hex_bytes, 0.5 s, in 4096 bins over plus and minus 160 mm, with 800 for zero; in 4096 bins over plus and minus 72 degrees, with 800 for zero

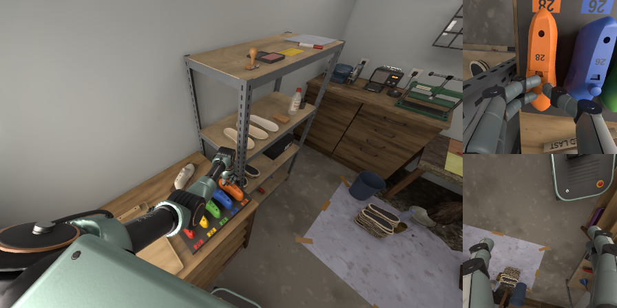R 309 744 -53, 10 100 -2, -87 9 48, 126, tips 0 -75 146, 12 74 147, -12 74 147. L -6 758 524, 6 100 7, -73 9 -68, 2, tips 0 11 144, 12 -7 145, -12 -10 145. Base. Camera 1681, 0 71 70, 100 0 0

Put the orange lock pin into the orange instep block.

7F48058028008008000008008008008008008008008008008007E178680B7F9801FB280087B8278007C18108007A081E800800800
